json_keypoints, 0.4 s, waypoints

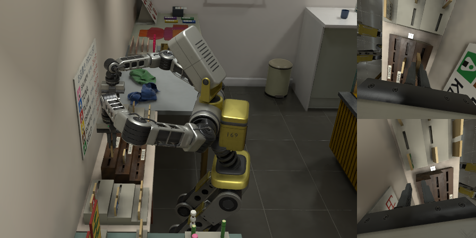R 537 -170 170, 0 0 -100, -98 -20 0, 26. L 427 181 172, -1 0 -100, 98 20 -1, 7. Base. Camera -84 1521 1115, 15 -85 -50, -98 -18 3
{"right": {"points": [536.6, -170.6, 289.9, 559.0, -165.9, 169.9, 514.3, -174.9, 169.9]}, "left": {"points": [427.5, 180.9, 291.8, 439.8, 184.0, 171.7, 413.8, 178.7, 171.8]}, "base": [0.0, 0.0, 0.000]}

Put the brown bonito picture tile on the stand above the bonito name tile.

{"right": {"points": [554.2, -217.4, 254.5, 576.7, -213.1, 134.5, 532.1, -222.1, 134.5]}, "left": {"points": [453.9, 133.4, 274.2, 463.5, 135.3, 154.2, 443.9, 131.4, 154.2]}, "base": [-0.2, 0.0, 0.000]}
